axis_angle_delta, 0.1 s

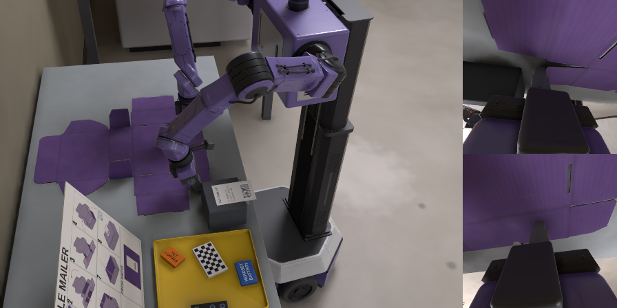R 380 -34 15, 0 0 -100, -12 -99 0, 0. L 421 235 18, -34 5 -94, -15 -99 0, 0. Base. Camera 664 1267 1147, -23 -69 -68, -95 30 2

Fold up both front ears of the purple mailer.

right position: 0.0 0.1 -0.3; rotation: 0.99 0.15 0.02 0.2
left position: 0.0 -0.1 0.5; rotation: -0.84 -0.37 -0.41 7.3; gripper: 0.0
base: 0.0 0.0 0.0
